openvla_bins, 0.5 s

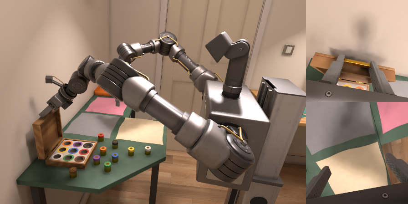R -181 -11 1225, -7 91 40, 20 -38 90, 110. L -449 38 904, -77 56 31, 8 -39 92, 50. Base. Camera 642, 7 -91 -40

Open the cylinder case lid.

128 128 128 128 128 128 255 116 124 127 128 128 127 109 128 128 128
